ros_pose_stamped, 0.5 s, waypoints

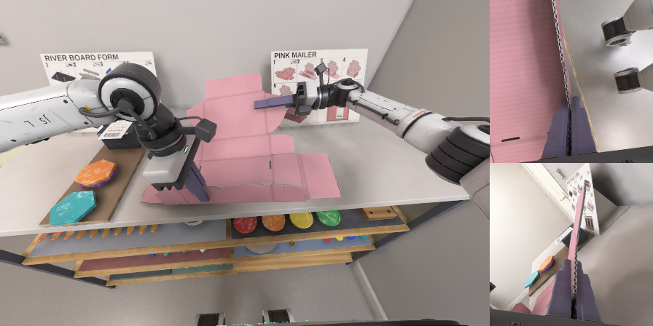R 651 -68 172, 12 98 -18, 63 -22 -75, 2. L 380 88 76, 0 -19 -98, -99 11 -2, 2. Base. Camera 151 -3 422, 70 -3 -72, -4 -100 0
right_pose: {position: {x: 0.6507, y: -0.0682, z: 0.1720}, orientation: {x: -0.736, y: -0.221, z: -0.259, w: 0.585}}
right_gripper: {position: 0.0024}
left_pose: {position: {x: 0.3795, y: 0.0878, z: 0.0764}, orientation: {x: 0.664, y: -0.742, z: 0.072, w: 0.062}}
left_gripper: {position: 0.0024}
base: {forward: 0.0000, left: 0.0000, turn_left: 0.000}

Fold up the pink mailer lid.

right_pose: {position: {x: 0.6224, y: -0.0639, z: 0.1815}, orientation: {x: -0.650, y: -0.360, z: -0.357, w: 0.566}}
right_gripper: {position: 0.0000}
left_pose: {position: {x: 0.3983, y: 0.0772, z: 0.0617}, orientation: {x: 0.688, y: -0.723, z: 0.056, w: 0.021}}
left_gripper: {position: 0.0004}
base: {forward: 0.0001, left: 0.0001, turn_left: 0.000}
